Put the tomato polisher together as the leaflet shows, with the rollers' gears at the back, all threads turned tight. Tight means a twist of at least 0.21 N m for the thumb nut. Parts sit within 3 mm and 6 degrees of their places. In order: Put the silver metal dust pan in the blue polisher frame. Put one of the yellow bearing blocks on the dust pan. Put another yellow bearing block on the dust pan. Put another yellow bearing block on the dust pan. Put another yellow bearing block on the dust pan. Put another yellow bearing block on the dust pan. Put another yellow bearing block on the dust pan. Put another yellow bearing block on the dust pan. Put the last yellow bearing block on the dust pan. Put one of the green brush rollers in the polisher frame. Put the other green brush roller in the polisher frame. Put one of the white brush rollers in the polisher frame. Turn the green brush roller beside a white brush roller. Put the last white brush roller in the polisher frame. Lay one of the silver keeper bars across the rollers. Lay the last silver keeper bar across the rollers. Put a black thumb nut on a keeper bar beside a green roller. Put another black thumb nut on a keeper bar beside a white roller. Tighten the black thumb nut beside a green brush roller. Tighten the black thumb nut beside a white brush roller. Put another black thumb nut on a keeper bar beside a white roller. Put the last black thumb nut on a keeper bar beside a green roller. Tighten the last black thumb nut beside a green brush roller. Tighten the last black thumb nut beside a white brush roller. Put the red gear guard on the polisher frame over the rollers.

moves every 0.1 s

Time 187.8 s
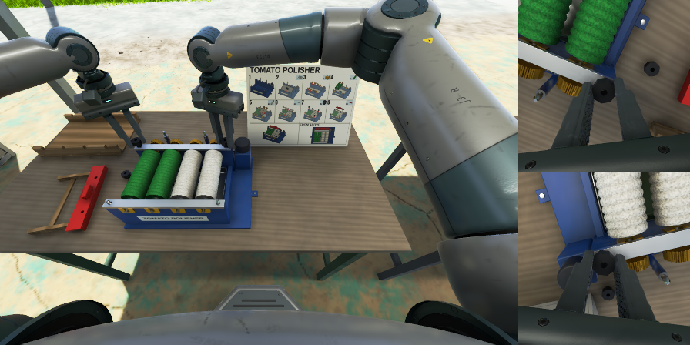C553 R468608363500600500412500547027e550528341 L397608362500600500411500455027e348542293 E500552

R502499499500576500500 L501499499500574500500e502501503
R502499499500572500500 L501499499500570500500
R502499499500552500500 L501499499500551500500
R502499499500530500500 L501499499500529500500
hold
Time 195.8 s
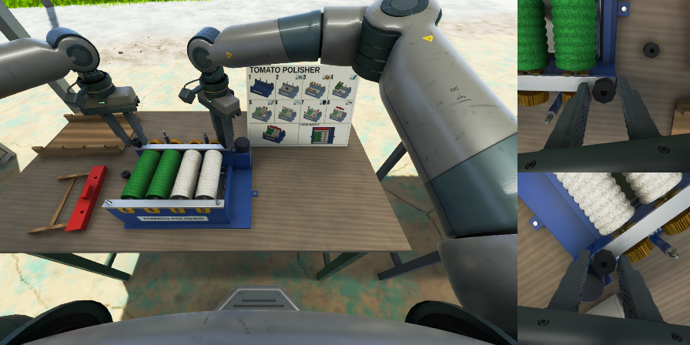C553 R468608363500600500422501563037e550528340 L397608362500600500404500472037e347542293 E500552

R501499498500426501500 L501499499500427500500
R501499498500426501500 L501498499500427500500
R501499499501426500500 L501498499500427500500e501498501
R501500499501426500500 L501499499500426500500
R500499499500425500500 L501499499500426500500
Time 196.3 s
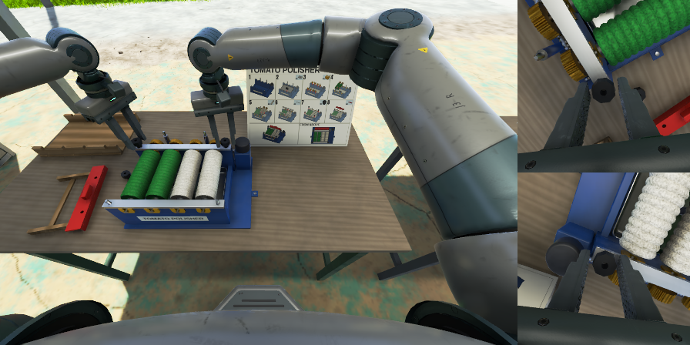C553 R469608363500600500406500465037e551533341 L397608362500600500475500403037e347542293 E500552

R501499499500425500500 L501499499500426500500e503498504
R501499499500425500500 L501498499500427500500
R501499499500426500500 L501498499500427500500
R501499499500426500500 L501499499500426500500e503497504
R501499499500426500500 L501499499500426500500
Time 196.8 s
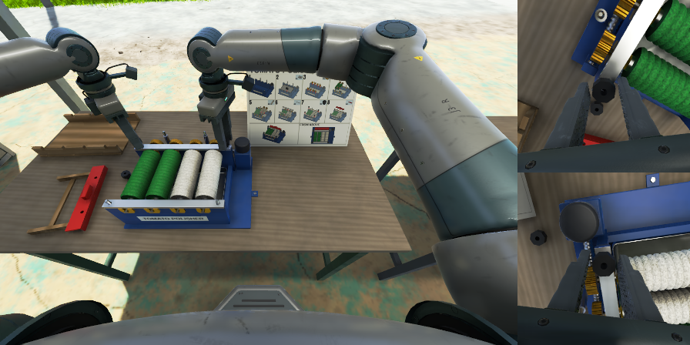C553 R469608363500600500483500401037e551536342 L397608362500600500570500428037e347541293 E500552

R501499499500426500500 L501499499500426500500
R501500499500425500500 L501498498500427500500
R501499499500425500500 L501498498500427500500e501498501
R501499499500425500500 L501499499500426500500
R501499499500426500500 L501499499500426500500
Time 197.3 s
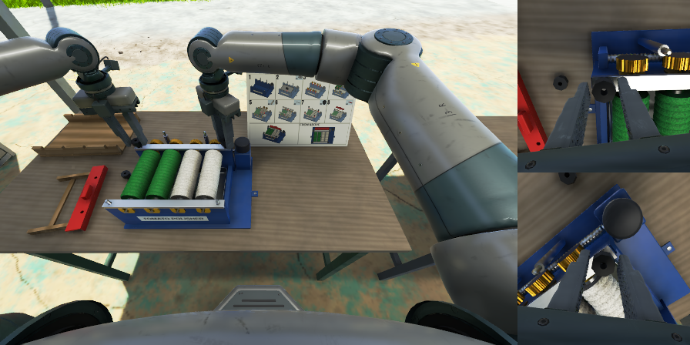C553 R469608363500600500577500436037e551539342 L397608362500600500597500523037e347540293 E500552

R501499499500426500500 L501499499500426500500e503497504
R501499499500426500500 L501499499500427500500
R501499498500426500500 L501499499500429500500
R501499498500426500500 L501499499500447500500
R501499499500427500500 L501498499500469500500
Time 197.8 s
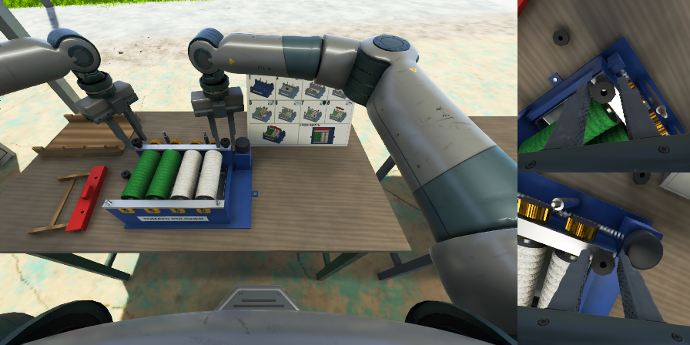C553 R468609363500600500594500533037e552542343 L397609362500600500541500591037e348540293 E500552

R501499499500444500500
R501499499500467500500
hold
R501499499500495500500
hold
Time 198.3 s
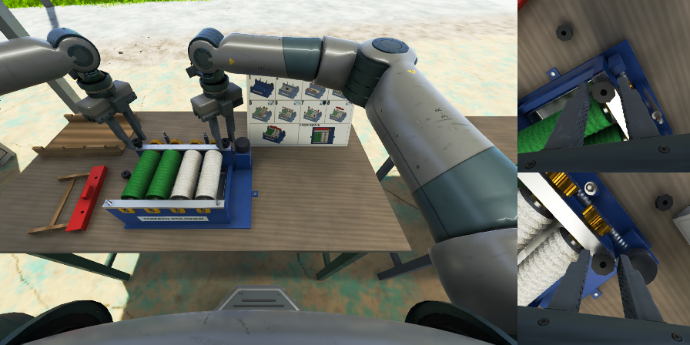C553 R468609363500600500574500567037e551543343 L397608362500600500534500594037e348540293 E500552

hold
hold
R501499499500523500463 L501499498500523500463e501498501
R501499499500546500500e499494499 L501499498500545500500
R501499499500564500500 L501499498500563500500
R502499499501571500500 L501499498500569500500
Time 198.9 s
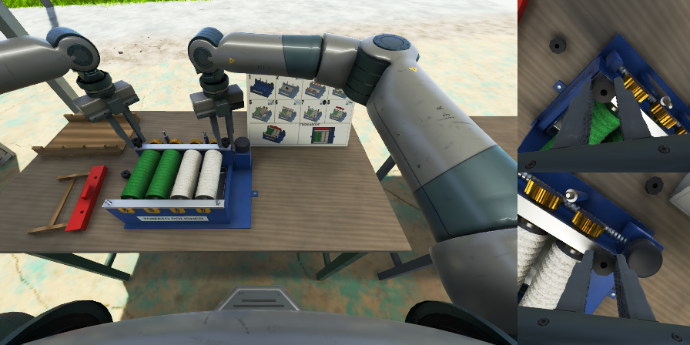C553 R468608363500600500594501534027e551541342 L397608362500600500567500575026e348539293 E500552

R502499499500573499500 L501499498500572500500e501502502
R502499499500574499500 L501499498500572500500
R502499499500574499500 L501499498500573500500
R502499499500574499500 L501499498500573500500
R502499499500574499500 L501499498500573500500e501503502
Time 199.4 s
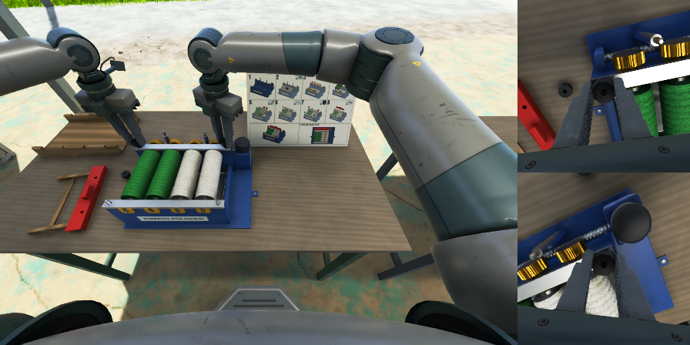C553 R468609363500600500578500438027e551539342 L397608362500600500599500484026e348540293 E500552

R502499499500574499500 L501499498500573500500
R502499499500574500500 L501499498500573500500
R502499499500574500500 L501499498500573500500e501503502
R502499499500575500500 L501499498500573500500
R502499499500576500500 L501499498500574500500
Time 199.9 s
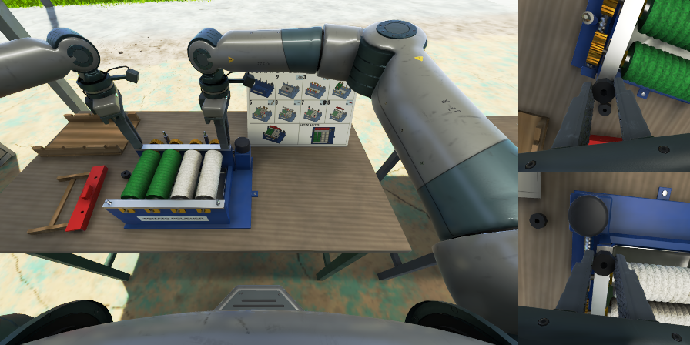C553 R468609363500600500486500401027e551536342 L397608362500600500538500407026e348541293 E500552

R502499499499577500500 L500499498500575500500e502501503
R502499499499577500500 L500499499500576500500
R502499499500578500500 L500499499500576500500
R502499499500578500500 L500499499500576500500e501503502
R502499499500578500500 L500499499500576500500
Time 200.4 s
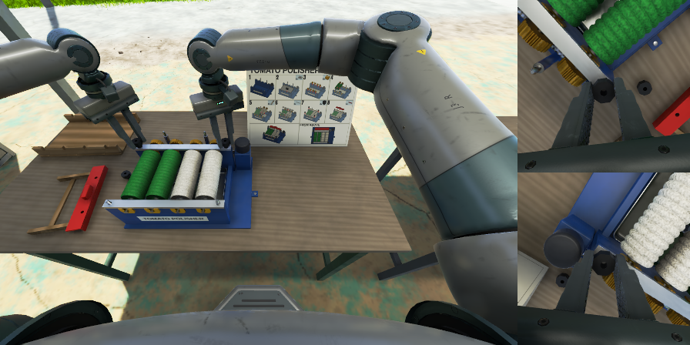C553 R468609363500600500406500466027e551533342 L397609362500600500438500421026e347542293 E500552

R502499499500578500500 L501499499500576500500
R502499499500578500500 L501499499500569500500e502501503
R502499499500578500500 L501499499500555500500
R502499499500570500500 L501499499500538500500
R502499499500555500500
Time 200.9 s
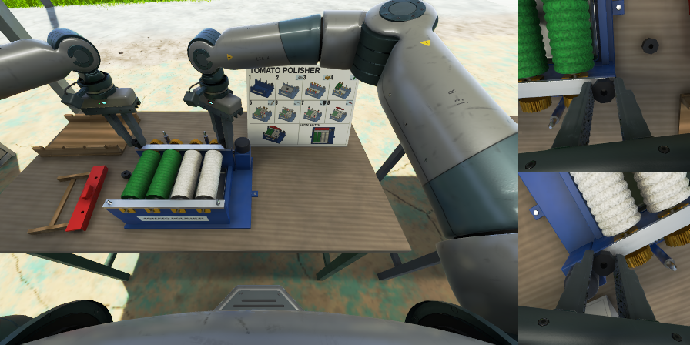C553 R468609363500600500425500566027e550529341 L397609362500600500400500495026e347543293 E500552

R502499499500537500500
R502499499500521500500
hold
hold
hold
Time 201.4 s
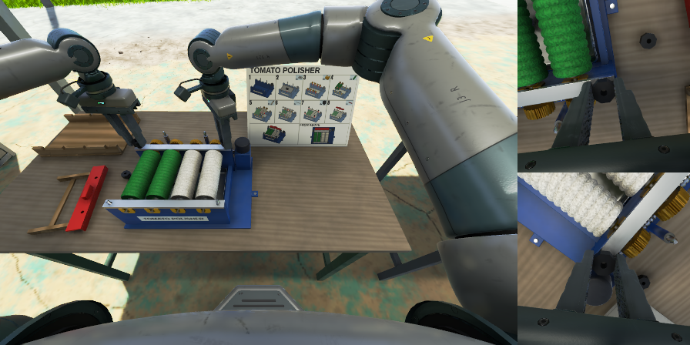C553 R468609363500600500448500586027e550528341 L397609362500600500400500503026e348543293 E500552

hold
R502499499500502500513 L501499499501502500513
hold
hold
hold
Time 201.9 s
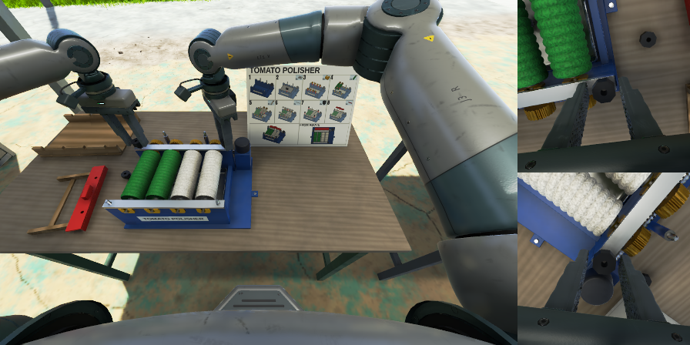C553 R469609363500600500450500586040e550528340 L397609362500600500400500504039e347543293 E500552

R500498499 L501498499
R500492499 L500493499
R501483499500499500500 L500485498
R502472503500494500500 L495471496500496500500
R503464509500488500500 L487461494500491500500
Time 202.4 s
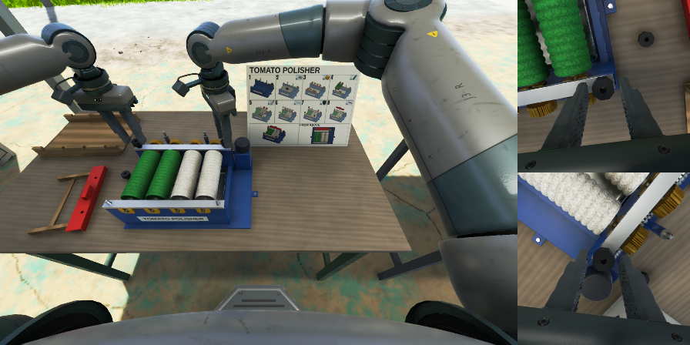C553 R469605364500600500449500586040e550526340 L397605362500600500400500504039e347542292 E500552

R504473518500476500500 L471468488500480500500
R505488527500466500500 L457485482500471500500e484496472
R506506535500457500500 L449511480499466500500
R508518540500452500500 L450534481499467500500
R508524542501449500500 L463553485500474501500
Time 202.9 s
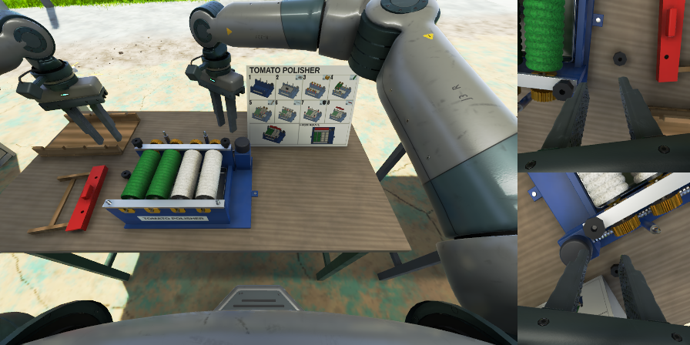C553 R470601375500600499416501554040e548528341 L381602356501600500405501468039e341541281 E500552

R509528543501448500500 L476563489500483501500
R509535542501448501500 L489566493
R509544540501450501500 L496562496
R507555532501459500500 L500550498
R505561522501471500500 L500536499e501509504
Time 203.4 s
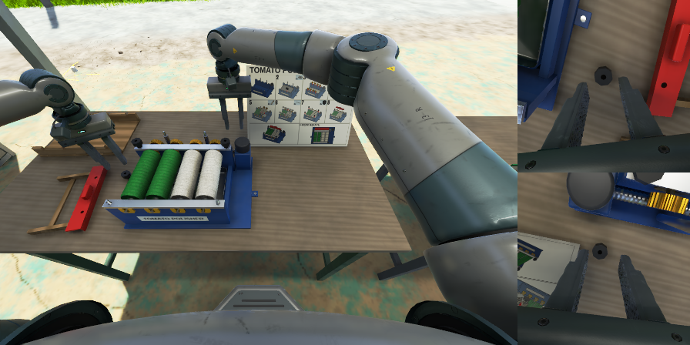C553 R473616392500600499401500487040e542542342 L375627354500600500411500454039e338550277 E500552

R503554513501483500500 L500521499
R502541505
R502523501
hold
R501503499
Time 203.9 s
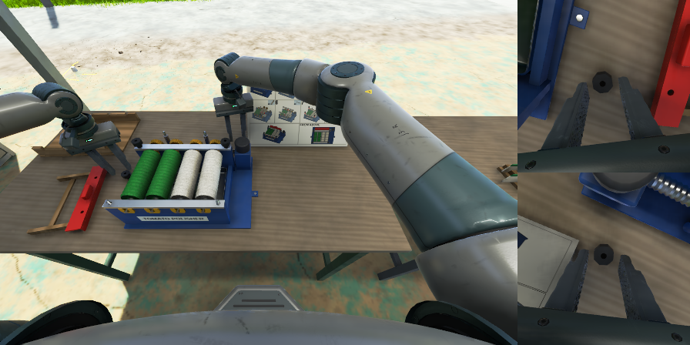C553 R474632395500600499404500473040e539552342 L375632354500600500411500454039e339551277 E500552

hold
hold
R501499499
R501500499500499500508 L502502499500500500508
R501502499500497500500 L502508499
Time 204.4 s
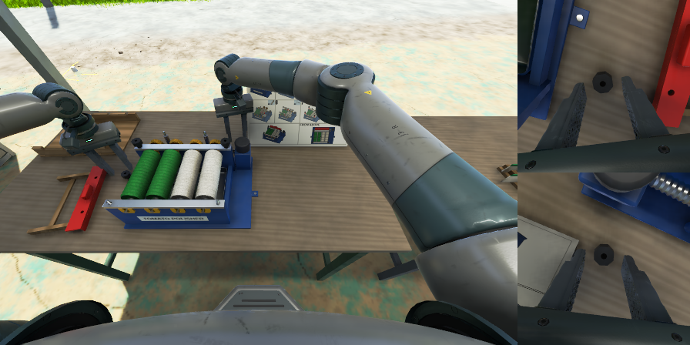C553 R473633395500600500404500472048e539553342 L375633354500600500411500454047e339551277 E500552

R501506499500494500500 L502516499
R501511499500492500500 L502520500
R501515499500492500500 L501519500
R501518499
R501516498 L501505499
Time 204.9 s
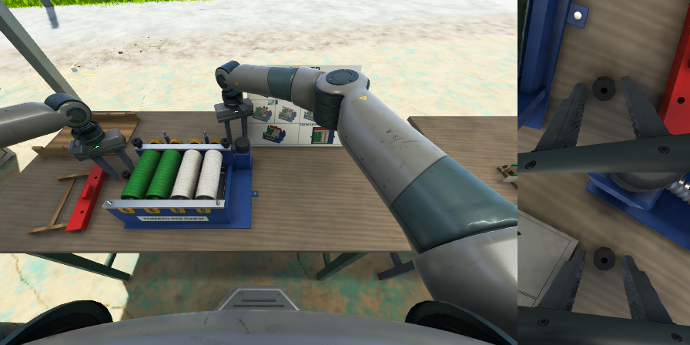C553 R473638396500600499407500464048e538556341 L375640354500600500411500454047e339553279 E500552

R501510498
hold
hold
hold
R501499499501500500460 L501499499500500500460
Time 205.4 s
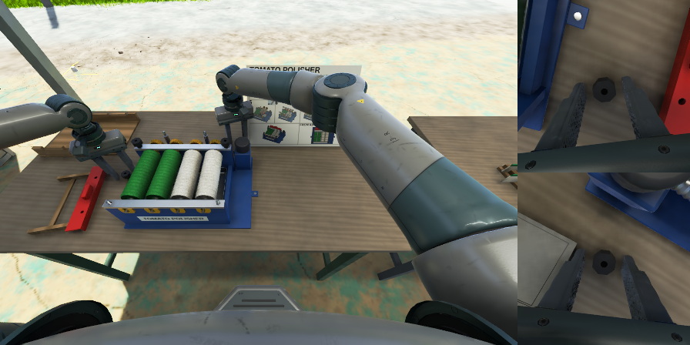C553 R473640395500600499407500463043e538557341 L375640354500600500411500454047e339553279 E500552

R501499499501500500460 L501498499500500500460
R501499499500500500473 L501498499500500500460
L501498499500500500490
L501499499500500500490
L501499499500500500490
R501498498 L501498499
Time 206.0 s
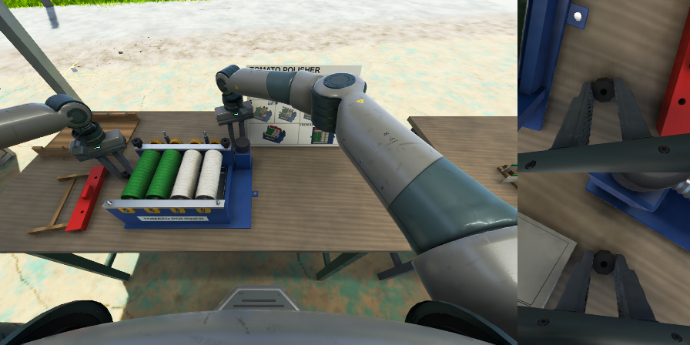C553 R473640396501600499407500463027e537557341 L375640354500600500411500454026e339554279 E500552

R501491498 L501491499500499500500
R501480499 L501482498501497500500
R501460498501499501500 L503475495501488500500
R501442496500497500500 L505473490500478500500
R501429489500487500500 L507474486500465500500
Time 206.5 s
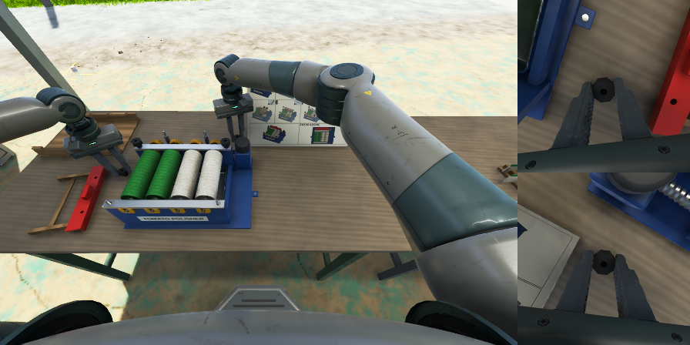C553 R473630395500600500407500462027e540551342 L376634353500600500417501445026e338552276 E500552

R501426482500476500500 L509476483499455500500e496492493
R500437474500463500500 L510477481499449500500e497493492
R499451467499454500500 L511477480499446500500
R500464463499448500500 L511478480500445500500
R499471462499446500500 L511478479500444500500
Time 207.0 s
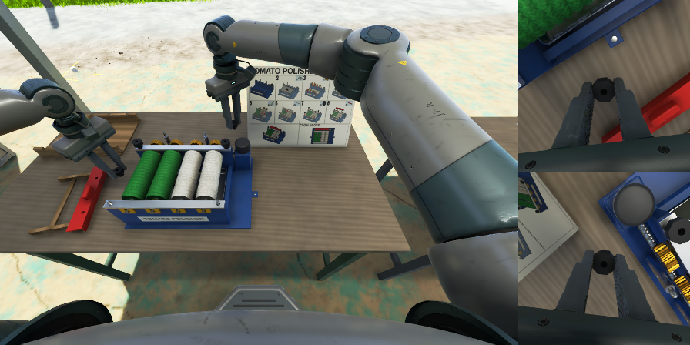C553 R473607386500600500437500423027e546537342 L379626346500600500471500404026e336550272 E500552

R500475461499445500500 L511478479500444500500
R499478461499444500500 L511477479499444500500e498494492
R499481461499444500500 L511478479499444500500e498493493
R499485461499444500500e508493499 L511477480499444500500e499493493
R499489461500445500500 L511478479499444500500e498493493
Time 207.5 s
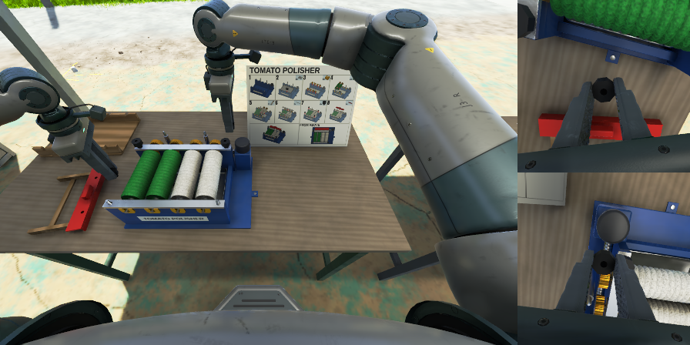C553 R472598370500600500510500400027e552532342 L383616338500600500547500412026e335547268 E500552

R499492461500445500500 L511477479500444500500
R499495461500445500500 L511478479500444500500
R499497461499444500500 L511478479500444500500
R499498462499444500500 L511478480499444500500
R499499462499444500500 L511478480499444500500
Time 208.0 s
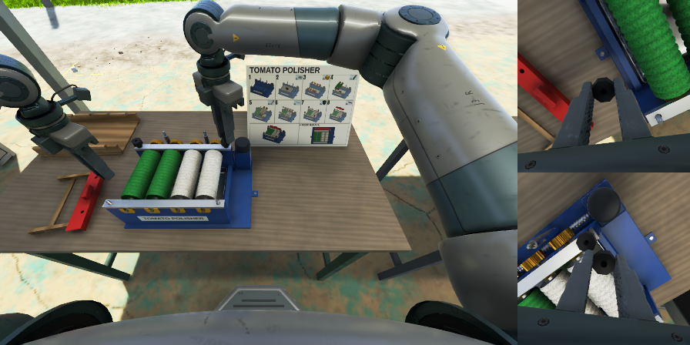C553 R471596355500600500577500436027e556532342 L387608330500600500596500471026e334545264 E500552

R499499462500444500500 L511480480499444500500
R500500461500445500500 L511482479500444500500
R499499461500445500500 L511486479500444500500
R499499461499445500500 L511488479500444500500
R499499461499444499500 L511492479500444499500e499496493
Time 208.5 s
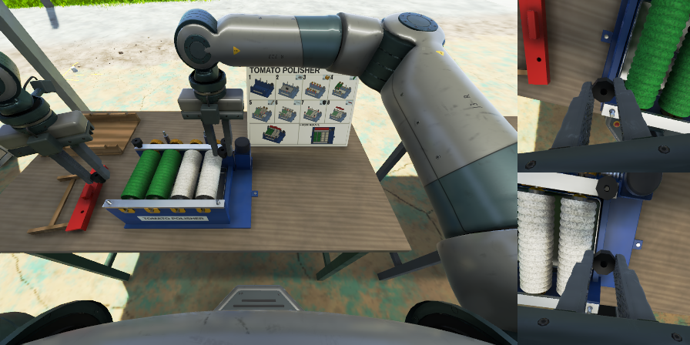C553 R471596340500600500600500509027e556534342 L392601322500600500588500547026e333545262 E500552

R499499461500444499500 L511495480500444499500
R499499461500444500500 L511497479500444500500
R499499461500444500500e490503500 L511498479500444500500
R499499461499444500500 L511498480500445500500
R499499462499445500500 L510499481500448500500
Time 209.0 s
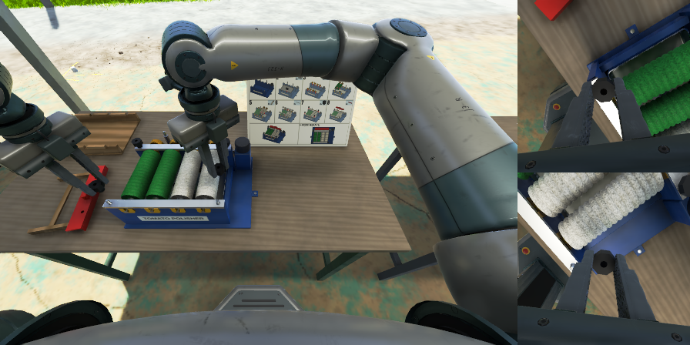C553 R470596325500600500564500577027e553536342 L396600314500600500530500595026e333544259 E500552

R499500463500447500500 L508502484500457500500
R499502466500451500500 L506506488500468500500
R500510472500461500500 L505509492500481499500
R500519480500472500500 L503510496
R501521488499484500500 L502507498
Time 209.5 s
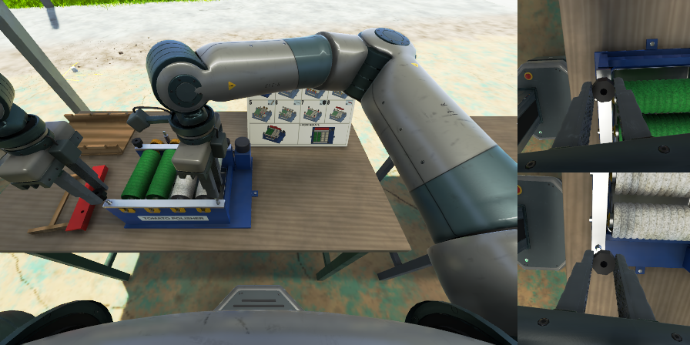C553 R469599313500600500506500600027e548540343 L398603310500600500488500599026e332545258 E500552

R501517494 L501503499500499500500
R501510497500497500500
hold
hold
L501499499
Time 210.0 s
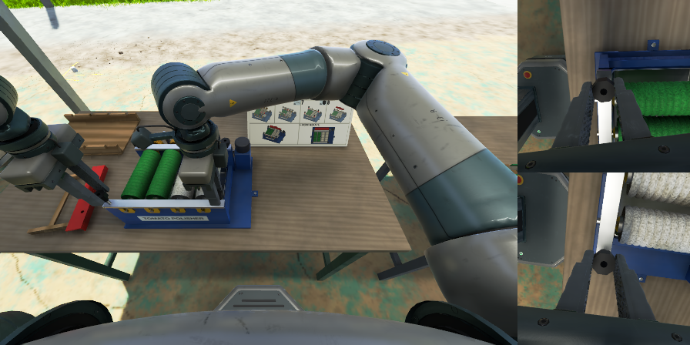C553 R469604311500600500499500600027e548544343 L398604310500600500487500599026e332545257 E500552

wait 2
L502500500
R500500500 L503500500
R500502500
R500504499
R501505499 L501501499
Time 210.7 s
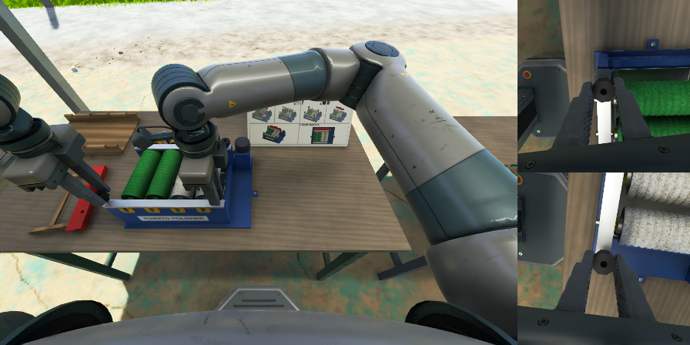C553 R469605311500600500499500600027e547544343 L398604310500600500487500599026e332545258 E500552

R501506499 L501503499
R501507499 L501505499
R501506499 L501506499
R501504499 L501508499
L501510499
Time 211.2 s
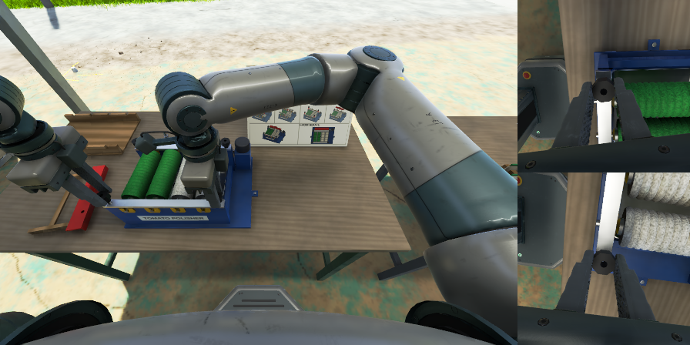C553 R469607311500600500499500600027e548546343 L398606311500600500487500599026e332546258 E500552

hold
hold
hold
R501502499500523500500 L501502499500523500500
R501502499500547500500 L501502499500547500500e500498499
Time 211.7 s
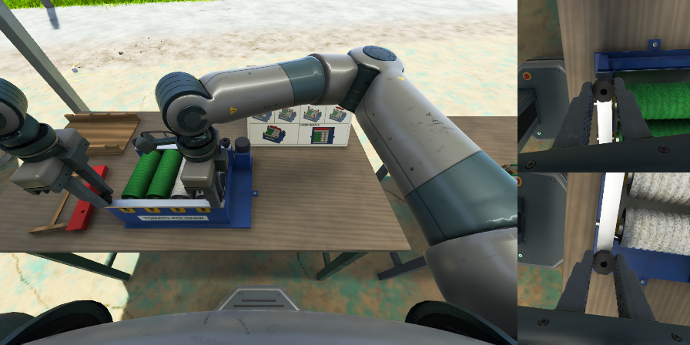C553 R469607312500600500504500600027e548546343 L398607311500600500492500600026e332546258 E500552

R501501499500565500500 L501502499500565500500
R501501499500572500500 L501502499500573500500
R502501499500575500500 L501501499500575500500
R502501499500576500500e500490499 L501501499500576500500
R502501499500576500500 L501501499500576500500
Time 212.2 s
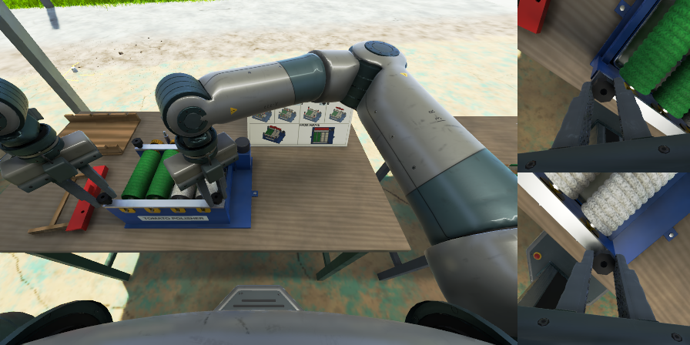C553 R469607311500600500584500554027e548543343 L398607310500600500577500564026e332546258 E500552

R502500499500576500500 L500501499500577500500
R502500499500576500500 L500501499500577500500e500500499
R502500499500576500500 L500500499500577500500
R502500499500576500500 L500500499500576500500
R503500499500576500500 L500500499500576500500
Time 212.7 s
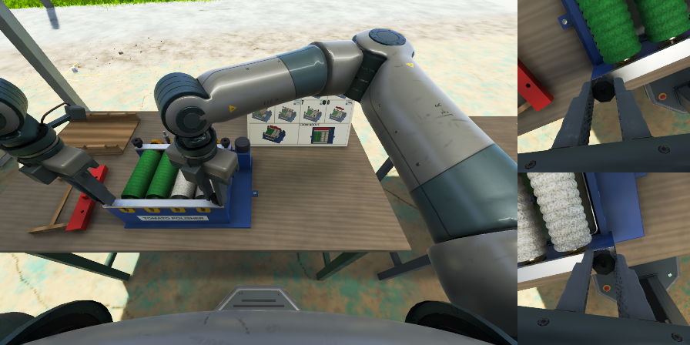C553 R469607311500600500589500454027e548539343 L398607310500600500593500464026e332546258 E500552

R503500499500576500500 L500500499500576500500
R503500499500576500500 L500500499500577500500
R503500499500576500500 L500500499500577500500e500499498
R503500499500576500500 L500500499500577500500
R503500499500576500500e500487498 L500500499500576500500
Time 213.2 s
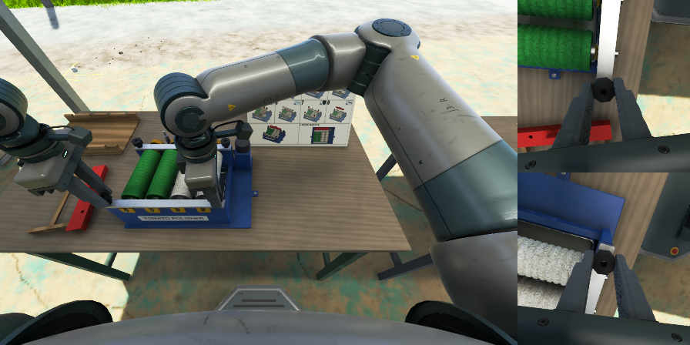C553 R469607311500600500504500400027e548536342 L398607310500600500514500401026e332546258 E500552

R503500499500576500500 L500500499500576500500
R503500499500576500500 L500500499500576500500
R503500499500576500500 L500500499500576500500
R503500499500576500500 L500500499500576500500
R503500499500576500500 L500500499500577500500
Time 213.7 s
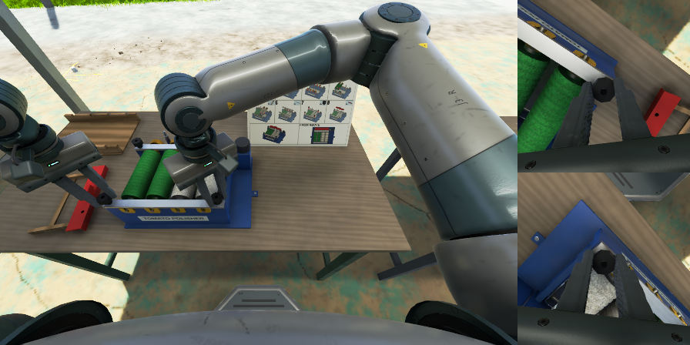C553 R469607311500600500415500447027e548530341 L398607310500600500421500439026e332547258 E500552

R503500499500576500500 L500500499500577500500e501499499
R503500499500576500500e499484496 L500500499500577500500
R503500499500576500500 L501500499500576500500
R503500499500572500500 L501500499500572500500
R503500499500552500500 L500500499500553500500
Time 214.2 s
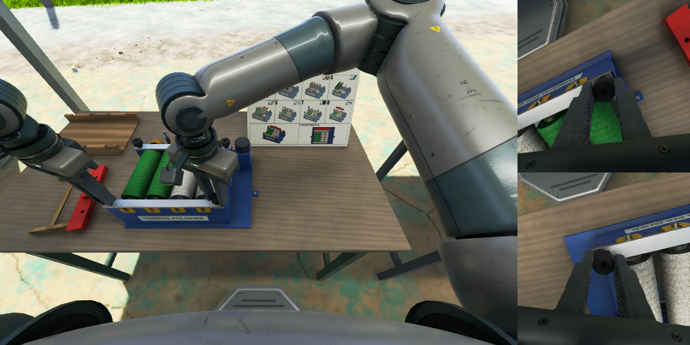C553 R469607311500600500412500547027e548524340 L398607311500600500408500539026e332546258 E500552

R503500499500530500500
hold
hold
hold
hold
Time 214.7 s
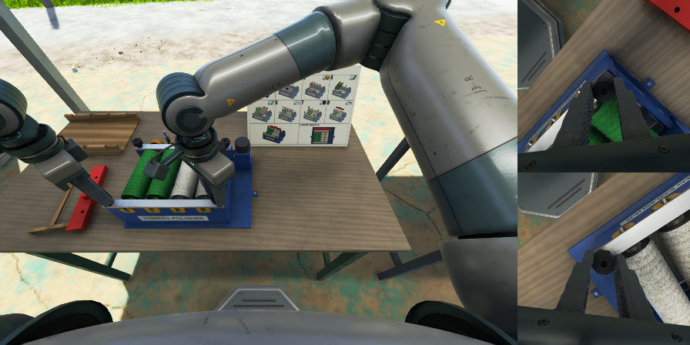C553 R469607311500600500427500568027e548523340 L398607310501600500421500562026e332547258 E500552

hold
R502500499500477500510 L500500499500477501510
R502500499500453500500 L500500499500453501500
R502499499500434500500 L500500499500435500500
R501499499500427500500 L500500498500427500500
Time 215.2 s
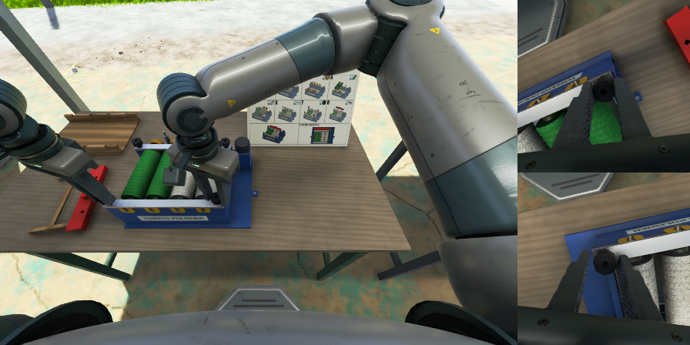C553 R469607311500600499403500525037e548525340 L398607310500600500402500518026e332547257 E500552

R501499499501425500500 L500500498500424500500e501497499
R501499499500424500500 L500500498500423500500
R501500499500424500500 L501499499500423500500
R501499499500424500500 L501499499500424500500
R501500499500424501500 L501499499500424500500
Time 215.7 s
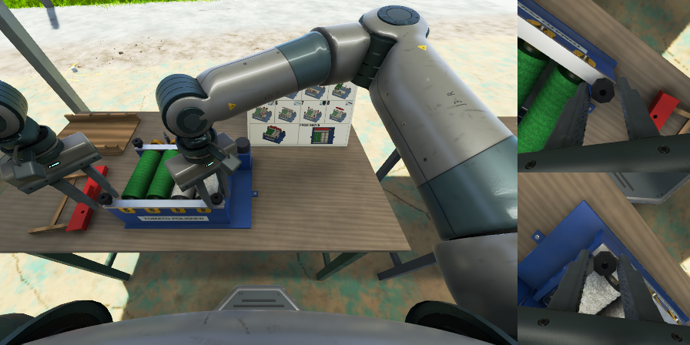C553 R469608311501600500431500427037e548532341 L398608310500600500437500422036e332547257 E500552

R501499499500424501500 L501499499500424500500
R501499499500424500500e501510502 L501499499500424500500
R501499499500424500500 L501499499500424500500
R501499499500424500500 L501499499500424500500e501498501
R501500499500424500500 L501499499500424500500
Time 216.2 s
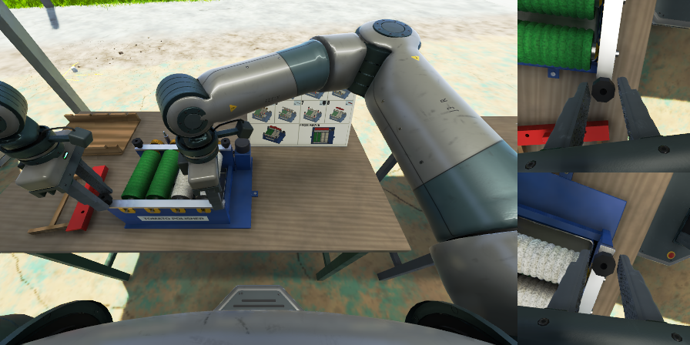C553 R469608311500600500530500405037e548536342 L398608310500600500537500407036e332547257 E500552

R501500499500424500500 L501498499500424500500
R501500499500424500500 L501499499500424500500
R501499499500424500500 L501499499500424500500
R500499499500424500500 L501499499500424500500
R501499499500424500500 L501499499500424500500e501498501
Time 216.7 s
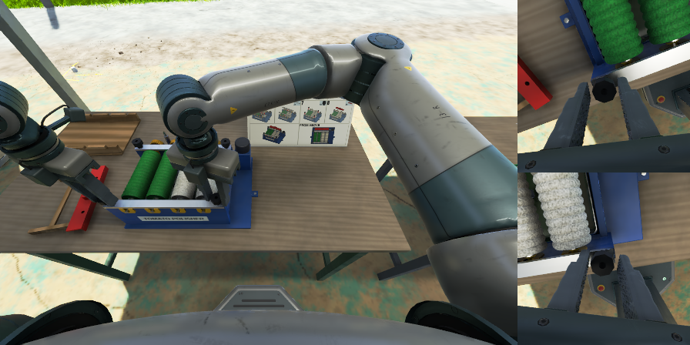C553 R469608311500600500598500480037e548541343 L398608310500600500599500488036e332547257 E500552

R501499499500424500500 L501499499500424500500
R501499499500424500500 L501499499500424500500
R501500499500424500500 L502499499500424500500
R501500499500424500500 L501499499500424500500
R501499499500424500500 L501499499500424500500
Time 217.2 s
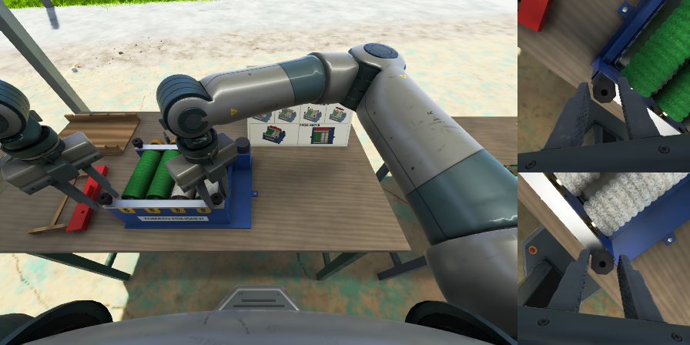C553 R469608311500600500565500576037e548545343 L398608310500600500559500581036e332547258 E500552

R501499499500424500500e499505500 L501498499500424500500e500498499
R501499499500428500500 L501499498500428500500
R501499499500447500500 L501498499501448500500
L501499499501471500500
L501499499500488500500
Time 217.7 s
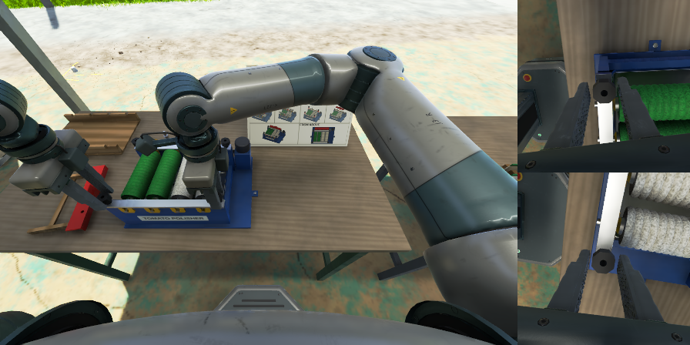C553 R469607311500600500494500600037e548546343 L398607310500600500487500599036e332546257 E500552

hold
hold
hold
hold
R501500498500523500463 L502499499500524500463
R501500498500547500500 L502499499500547500500
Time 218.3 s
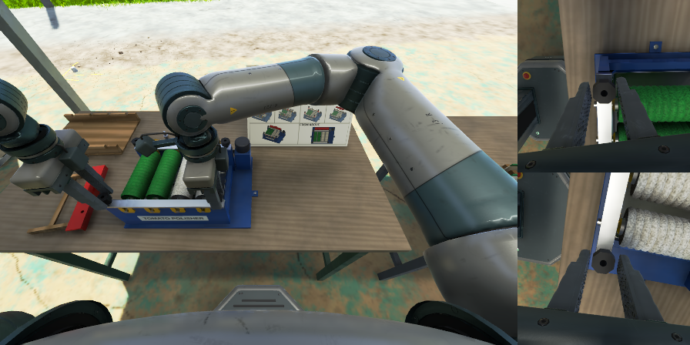C553 R469607311500600500498500600032e548546343 L398607310500600500490500600028e332546257 E500552

R501500499500565500500 L502499498500566500500
R501499500501573500500 L502499498500573500500
R501500500501575500500 L501499498500576500500e500499499
R501500500501576500500 L501499498500576500500
R502500501501576500500 L501499498500576500500
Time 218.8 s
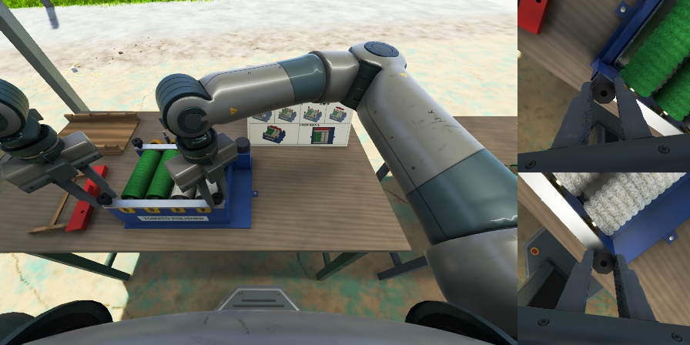C553 R469608311500600499581500559027e548544343 L398608310500600500576500564027e332546258 E500552

R502500501501576500500e500490499 L501499497500576500500
R502500501501576500500 L501499497500577500500
R502500501501577499500 L501499497500577500500
R503500501500577499500 L500499497499577500500e500500499
R503500501500577499500 L500499497499577501500
